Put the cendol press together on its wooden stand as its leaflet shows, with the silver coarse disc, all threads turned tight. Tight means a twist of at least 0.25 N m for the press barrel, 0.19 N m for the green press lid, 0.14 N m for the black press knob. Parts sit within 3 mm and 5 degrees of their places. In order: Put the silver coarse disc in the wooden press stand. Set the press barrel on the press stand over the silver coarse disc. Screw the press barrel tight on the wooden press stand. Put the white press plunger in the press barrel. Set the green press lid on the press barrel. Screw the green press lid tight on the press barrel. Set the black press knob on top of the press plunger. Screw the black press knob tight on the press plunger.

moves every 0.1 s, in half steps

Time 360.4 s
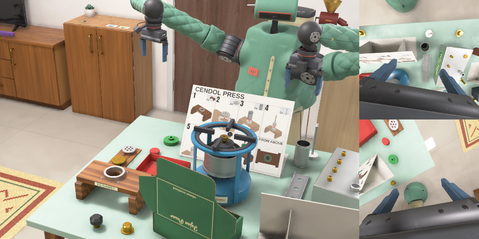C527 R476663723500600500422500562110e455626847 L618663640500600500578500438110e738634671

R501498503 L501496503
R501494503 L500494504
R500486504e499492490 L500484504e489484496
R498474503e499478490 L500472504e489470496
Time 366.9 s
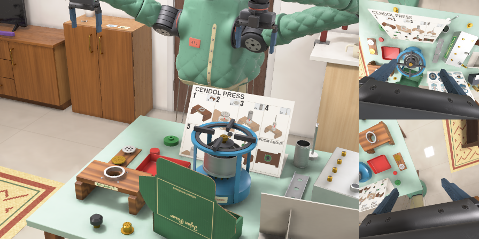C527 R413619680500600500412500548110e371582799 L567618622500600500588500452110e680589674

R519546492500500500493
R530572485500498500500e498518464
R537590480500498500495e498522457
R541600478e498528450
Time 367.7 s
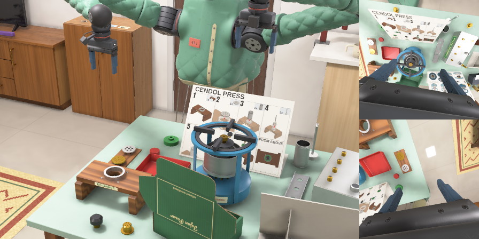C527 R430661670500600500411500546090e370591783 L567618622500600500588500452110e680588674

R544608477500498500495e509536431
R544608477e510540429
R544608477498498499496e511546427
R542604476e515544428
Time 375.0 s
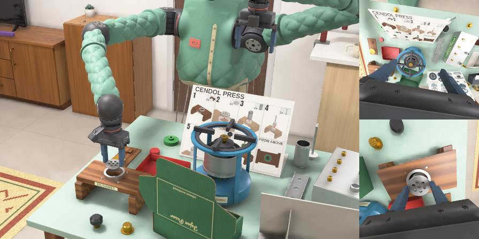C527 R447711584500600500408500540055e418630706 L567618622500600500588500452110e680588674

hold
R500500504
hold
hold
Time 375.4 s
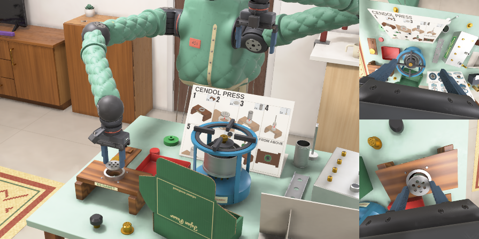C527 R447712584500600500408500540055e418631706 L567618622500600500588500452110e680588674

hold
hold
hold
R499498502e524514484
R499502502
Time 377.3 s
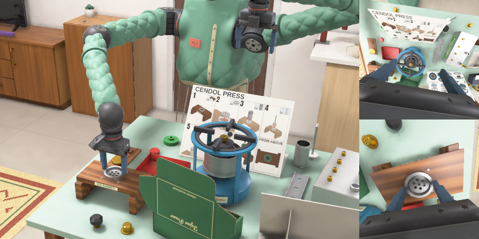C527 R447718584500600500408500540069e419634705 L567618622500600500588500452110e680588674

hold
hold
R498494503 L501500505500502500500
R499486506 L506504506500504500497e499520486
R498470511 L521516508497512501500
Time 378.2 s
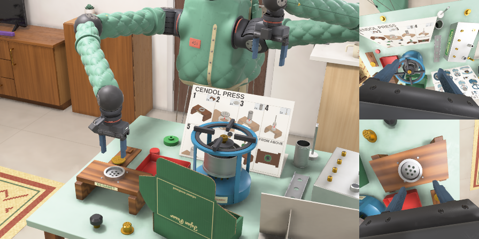C527 R445706596500600500408500539069e409624713 L582632626497600497571500430098e693608677

R481464617500496500500 L582572526497546505495
R479470625 L582574526497546505500
R478474627501498498500 L585576525497546505495
R480474628501498498500e436474580 L585576525497544505500
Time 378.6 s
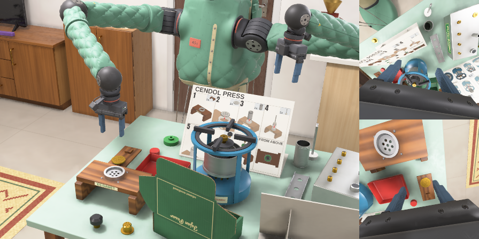C527 R441700623500600499407500537069e391614733 L601649631491600496543500410088e708636688

R481472629501496498500e441474583 L585576525497544505495
R480472630503496499500e444478585 L585576525498546503500e534624564
R479474629e448484588 L582576526500544504497e523622567
R481472626503498499500e454486589 L568578522500536504500e515602568
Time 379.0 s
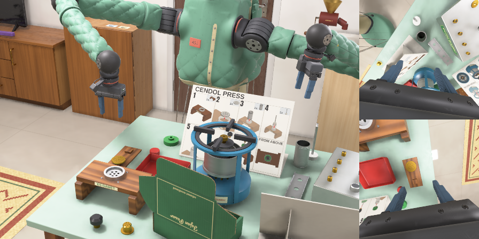C527 R437695647499600499406500535069e377607754 L617664636486599498514500401080e715666704

R480474628503496499500e455488594 L555590517499530502500e510586564
R480474628e458492598 L535600512499520502500e507568555
R480474628501498498500e462496598 L516606508500510500500e505550547
R480474628503498499500e464500602 L507606504e504534540
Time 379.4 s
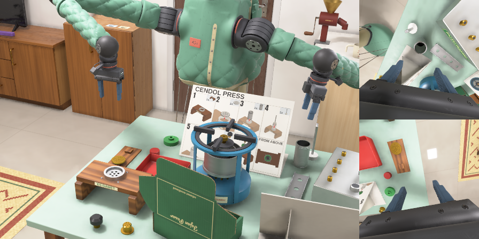C527 R432688678500600499406500533069e367604779 L626689638484599500498500400080e717684718

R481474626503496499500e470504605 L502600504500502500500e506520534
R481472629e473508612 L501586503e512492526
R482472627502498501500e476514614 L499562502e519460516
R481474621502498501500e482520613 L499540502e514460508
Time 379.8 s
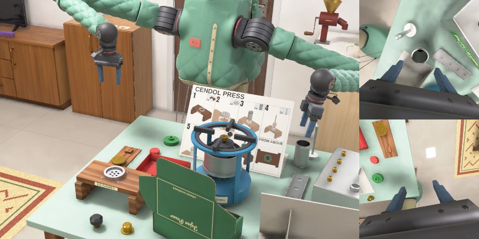C527 R429683705499600499405500531069e360605805 L626707638484599501497500400080e720684726

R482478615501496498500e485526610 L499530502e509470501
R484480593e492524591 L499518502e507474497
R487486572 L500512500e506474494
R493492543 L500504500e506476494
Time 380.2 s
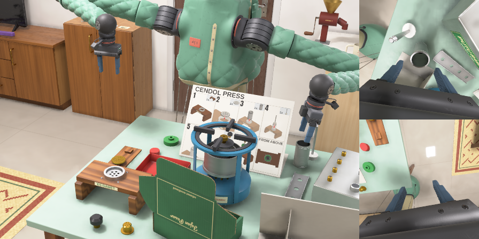C527 R426679723500600499404501530069e358611828 L626712638484599500497500400080e721679728

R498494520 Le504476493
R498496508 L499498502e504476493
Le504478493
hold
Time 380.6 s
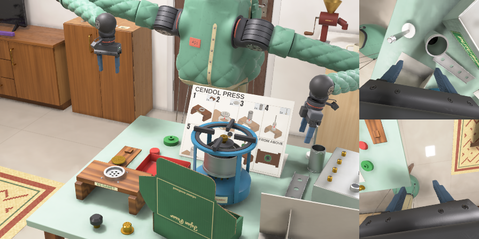C527 R425679724500600500404500530069e358612830 L626712638484599501497500400080e722675727

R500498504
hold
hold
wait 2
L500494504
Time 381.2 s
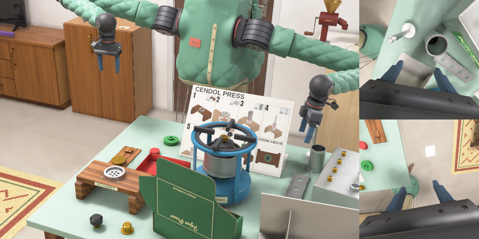C527 R425679724500600500404500530069e358612830 L626712638484599501497500400080e722674727

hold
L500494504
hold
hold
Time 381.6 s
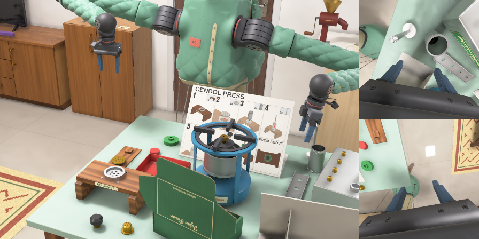C527 R425679724500600500404500530069e358612830 L626711639484599500497500400080e722675728

L501498498500502500500
L506498494498508499500
L516496484499524497500
L530498474499538495500
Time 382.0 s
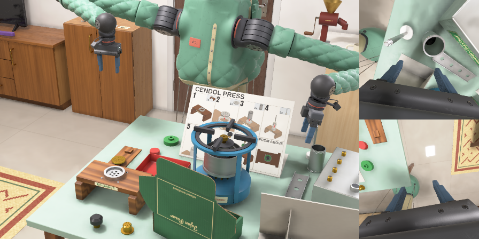C527 R425679724500600500404500530069e358612830 L628711636485599502488500401080e722673726

L541504471496548488500e496482476
L548508475494556483500e498480480
L540516484494548483500e503472488
L529528490492534486500e504466493
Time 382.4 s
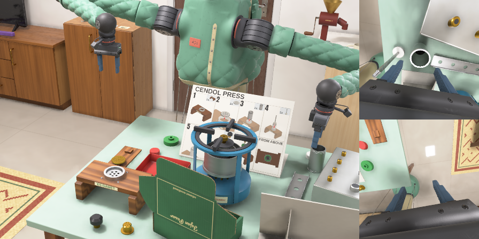C527 R425679724500600500404500530069e358612830 L637714631496600502453500412080e723669724

L516536496495520492500e503474495
L504540500e501486494
L499540502498500499500e498496492
L499536502498500499500
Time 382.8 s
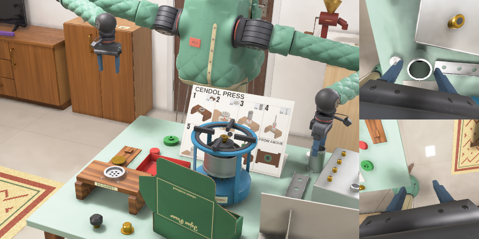C527 R425679724500600500404500530069e358612830 L640724630500600500445500416080e723666724

L499524502
L498510503
hold
L501498503
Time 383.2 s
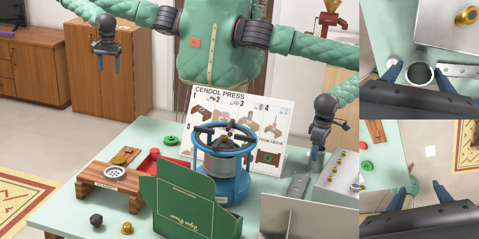C527 R425679724500600500404500530069e358612830 L639728630500600500445500417080e723666724

hold
hold
L499496502500500500460
L499496502500500500460
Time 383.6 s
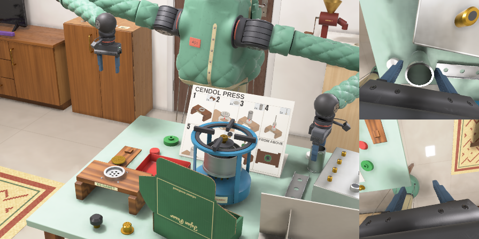C527 R425679724500600500404500530069e358612830 L640728630500600500445500417074e723666724

L498496503500500500460
L500496504500500500460
L501496503500500500490
L501496503500500500490
L499496502500500500490
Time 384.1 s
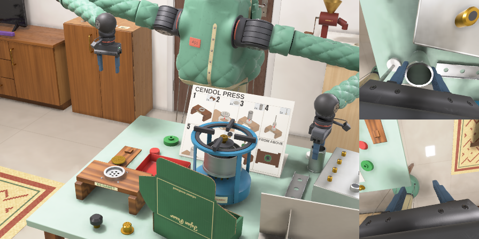C527 R425679724500600500404500530069e358612830 L640728630500600500445500417056e723666724

hold
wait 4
L501492503
L501482503
L498458503e499502495
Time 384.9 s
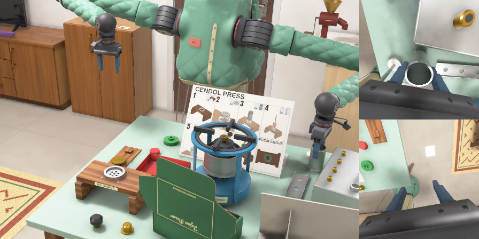C527 R425679724500600500404500530069e358612830 L640725630500600500445500417056e723666724

L496430502e498502492
L495398501498496499500e494496483
L487378499498492499500e491488469
L466374494500480500500e487472448
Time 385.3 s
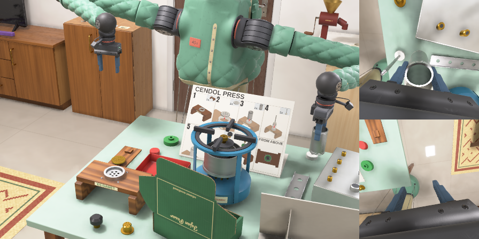C527 R425679724500600500404500530069e358612831 L637703629500600499449499414056e723666723

L443382489502466501500e478458424
L418392481500452500500e470440405
L401402478500440500500e458424391
L386410476500434500500
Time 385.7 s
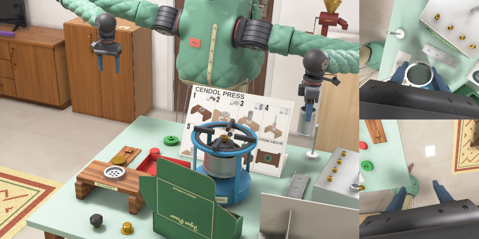C527 R425679724500600500404500530069e358612830 L619681625500600500486500401056e717655705

L379418476500430500500
L376428477500430500500
L377436475500432500500e422404397
L374442473499432502500
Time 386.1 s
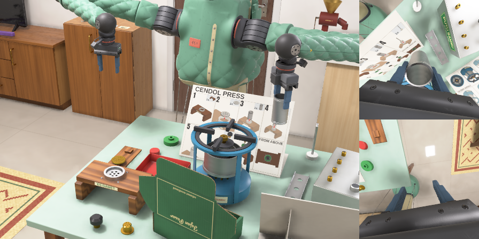C527 R425679724500600500404500530069e358612831 L591667618501600500539500408056e702635681

L369448473499432502500
L367468474499432502500
L363478472497430501500e385422415
L361488471499430502500e378428420
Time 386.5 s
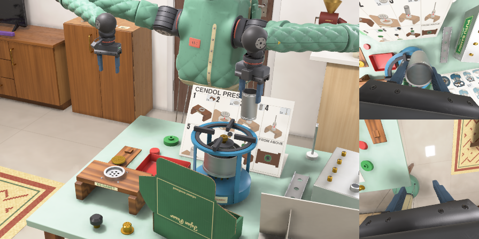C527 R425679724500600500404500530069e358612831 L562661611501600500580499440056e681617662

L364494470499432502500e374440427
L360496470499430502500e364444431
L361496471499432502500e362452438
L364498470497432501500e360460446
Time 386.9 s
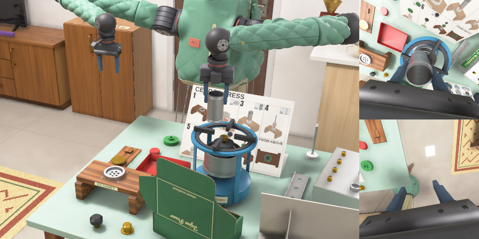C527 R425679724500600500404500530069e358612831 L531660604501600501599499488056e654604648

L362500469497430501500e352466451
L361504468499430502500e350472459
L367514469499432502500e353484465
L373530471497432501500e354496471
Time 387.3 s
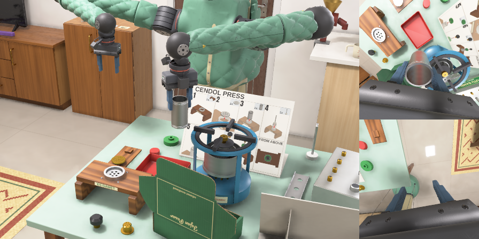C527 R425679724500600500404500530069e358612831 L500663597501600501591499541056e623597640

L379544469497432501500e356506476
L383556470499432502500e358522480
L380566470499430502500e351534483
L385568471496432502500e355540490
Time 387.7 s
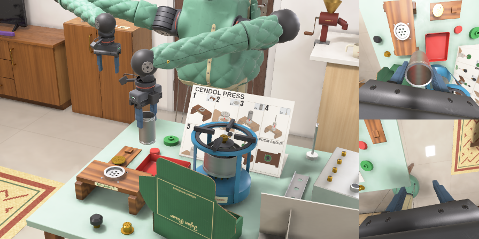C527 R425679724500600500404500530069e358612831 L472676591501600501559499581056e593599636

L386568472497432501500e352546498
L395564472497438501500e359556502
L409558476497446501500e372558507
L438548484498460503500e405552506
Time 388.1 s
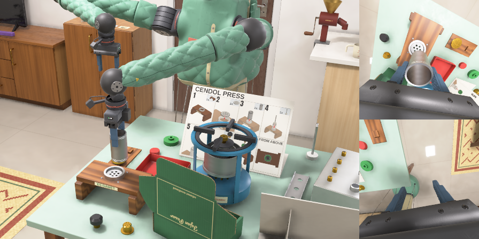C527 R425679724500600500404501530069e358612831 L450691585501600501518499598056e566607636

L465536488498476503500e434542505
L489524491499488502500e457536502
L500516496
L505512499
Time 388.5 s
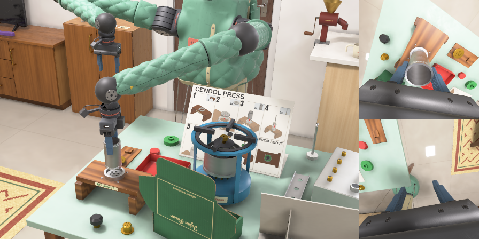C527 R425679725500600500404500530069e358611831 L446696584500600500511500599056e560611637

L504508500
hold
L502500501
hold
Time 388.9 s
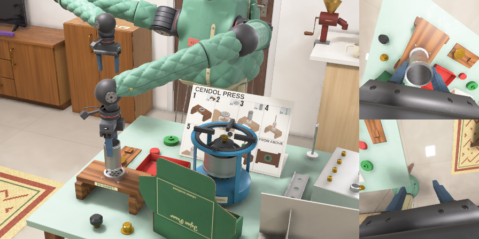C527 R425679725500600500404501530069e358612831 L446698584500600500511500599056e559612636

hold
hold
hold
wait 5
L506496501
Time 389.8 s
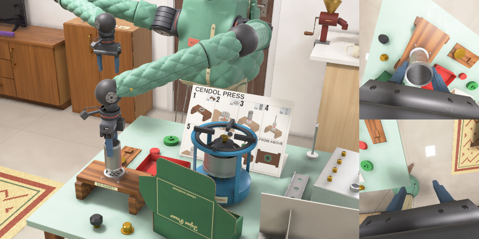C527 R425679725500600500404501530069e358612831 L446698584500600500511500599056e559612636

L507496500
hold
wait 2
L503498502
L503502502
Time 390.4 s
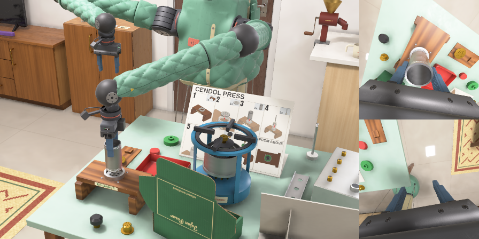C527 R425679725500600500404501530069e358612831 L447698584500600500511500599056e560612636

L503510502
L503516502
L504514500
L503510499
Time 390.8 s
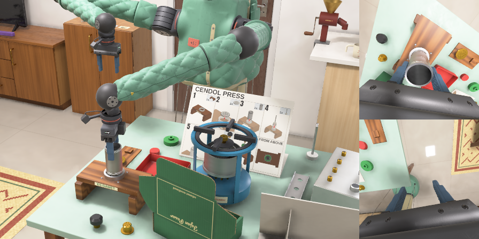C527 R425679724500600500404501530069e358612831 L447702584500600500511500599056e560614636

L502504501
hold
hold
L503496502500550500500e499570486
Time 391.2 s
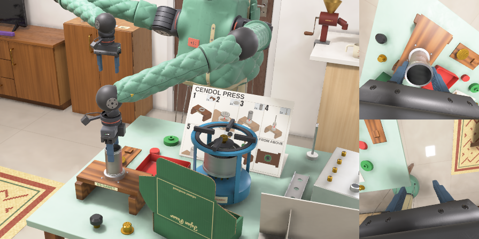C527 R425679725500600500404501530069e358612831 L447703584500600500511500599056e560615636

L503496502500598500500e511622474
L505498499502610501500e504612481
L504498500502608501500
L503496502502604501500
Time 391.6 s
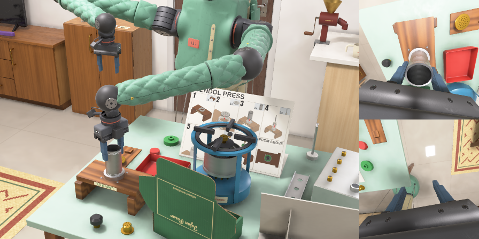C527 R425679724500600500404500530069e358612831 L447703584500600499578500563056e565632631

L503496502502604501500e480524502
L503496502500604500500
L504496500500604500500e477516503
L504496500501606498500
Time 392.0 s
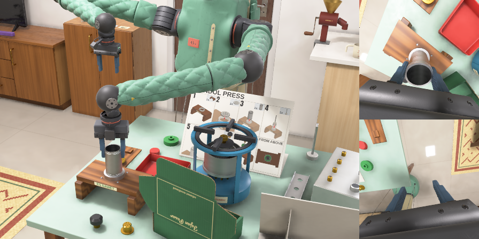C527 R425679725500600500404501530069e358612831 L447703584500600499599500489056e565634631

L504496500501606498500e476520504
L503496502501606498500
L503496502501604498500e478518506
L503496502501606498500e474514505
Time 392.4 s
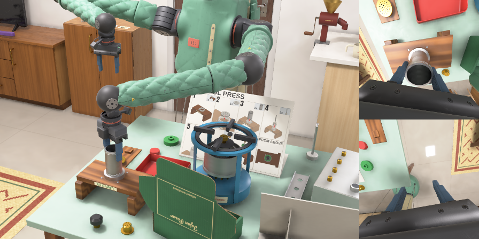C527 R425679724500600500404501530069e358612831 L447703584499600500561500421056e566636631

L503496502501606498500
L503496502501604498500e474514505
L503496502499606497500
L503496502499606497500e475514506
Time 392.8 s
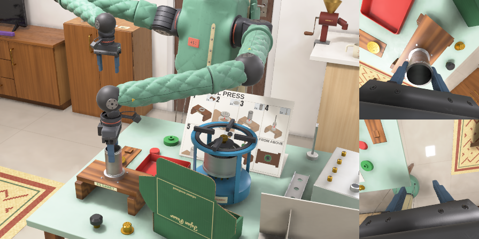C527 R425679724500600500404501530069e358611831 L447703584500600500484500401056e566638631

L503496502499604497500
L503496502499606497500e475512506
L503496502501606498500
L503496502500606500500e476510504
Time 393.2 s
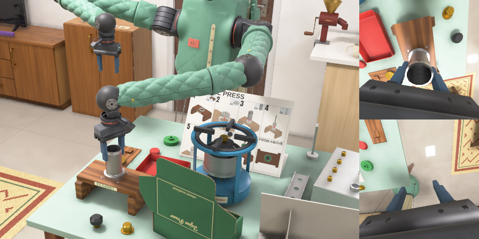C527 R425679724500600500404501530069e358612831 L447703584500600500418500443056e565639631

L503496502500604500500
L503496502500604500500
L503496502500604500500e481516505
L503496502500604500500
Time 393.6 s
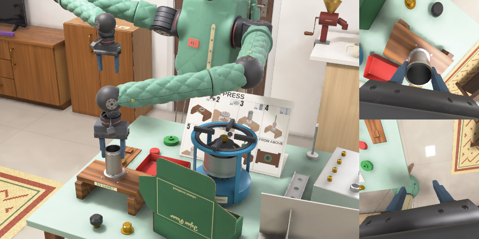C527 R425679724500600500404501530069e358612831 L447703584500600500402500519056e566640631

L503498502500602500513e476510504
L503498502500570500500
L503498502500528500500
hold
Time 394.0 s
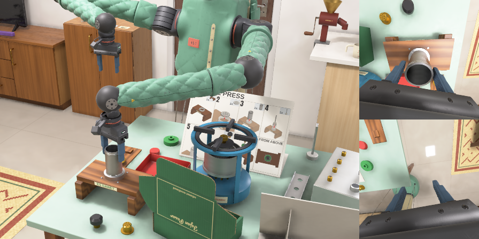C527 R425679725500600500404501530069e358612831 L447703584500600500424500565069e566640631

hold
hold
L503496502500454500500
L503496502500410500500e476506504
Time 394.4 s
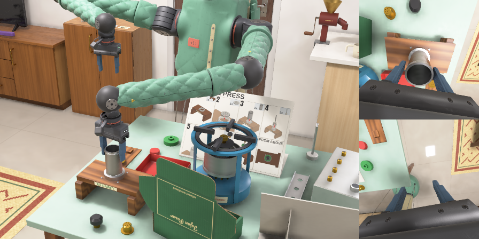C527 R425679725500600500404501530069e358612831 L447703584500600500410500545069e565640631

L503496502500398500500
L502496501497396501500e481506505
L502496501499394502500
L502496501500396500500e480506507
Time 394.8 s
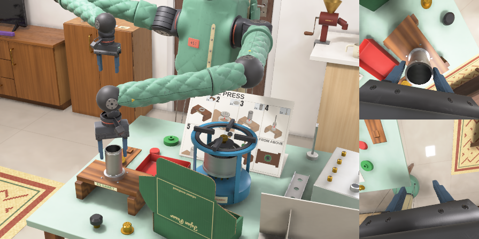C527 R425679725500600500404501530069e358612831 L447703584500600500406500467069e566639631

L504498500500394500500
L502494501500396500500e480500507
L503496502500394500500
L503494502500394500500e476504504
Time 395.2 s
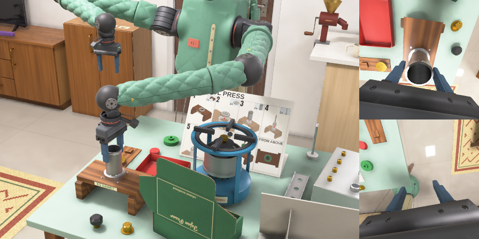C527 R425679725500600500404501530069e358612831 L447703584500600500458500409069e565638631

L503498502500396500500
L503498499500394500500e480504507
L503498502500394500500
L503496502499396502500e477506503
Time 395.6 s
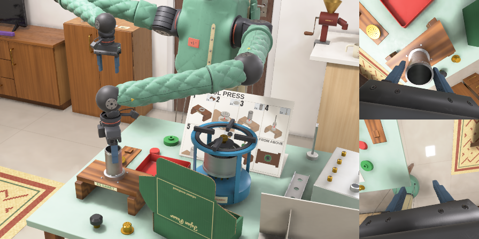C527 R425679725500600500404501530069e358612831 L447703584500600500537500407069e565637631

L503496502499396502500
L503496499500396500500e480504507
L503496499500396500500
L502496501500396500500e475502506
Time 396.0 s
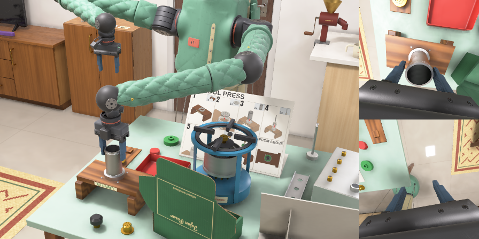C527 R425679725500600500404501530069e358611831 L447703584501600500592499462069e565636631

L503498502499396502500
L503494502499408502460e484504504
L504496500500448500460
L503496502500486500460
